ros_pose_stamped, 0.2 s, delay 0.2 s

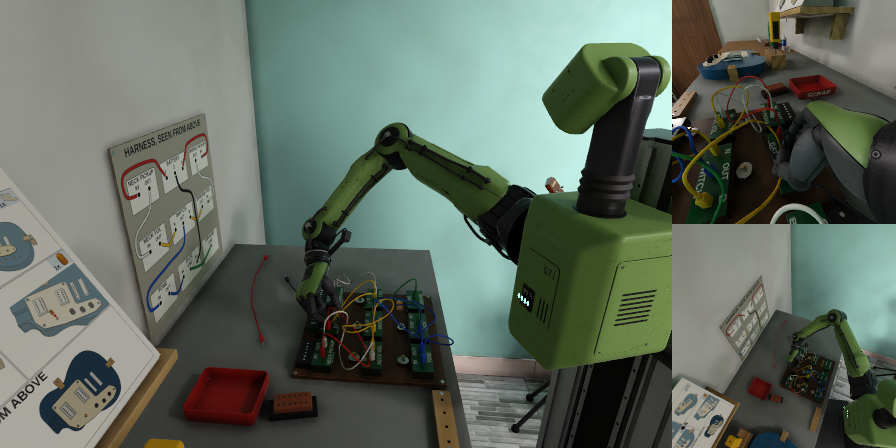R 395 -310 832, -35 43 -83, 77 63 1, 0, tips 20 35 105, 19 55 108, 6 44 63, -10 42 56. Base. Camera 546 500 1412, -19 -91 -38, -98 21 -2
pose: {position: {x: 0.3950, y: -0.3104, z: 0.8318}, orientation: {x: -0.409, y: -0.865, z: -0.128, w: 0.260}}
gripper: {position: 0.0000}
thumb: {thumb_x: 0.0198, thumb_y: 0.0353, thumb_z: 0.1050}
index: {index_x: 0.0192, index_y: 0.0551, index_z: 0.1075}
middle: {middle_x: 0.0065, middle_y: 0.0444, middle_z: 0.0627}
ring: {ring_x: -0.0099, ring_y: 0.0424, ring_z: 0.0560}
base: {forward: 0.0000, left: 0.0000, turn_left: 0.000}

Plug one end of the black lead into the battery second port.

pose: {position: {x: 0.3951, y: -0.3107, z: 0.8278}, orientation: {x: -0.413, y: -0.863, z: -0.127, w: 0.262}}
thumb: {thumb_x: 0.0205, thumb_y: 0.0406, thumb_z: 0.1026}
index: {index_x: 0.0202, index_y: 0.0495, index_z: 0.1043}
middle: {middle_x: 0.0065, middle_y: 0.0444, middle_z: 0.0626}
ring: {ring_x: -0.0099, ring_y: 0.0425, ring_z: 0.0559}
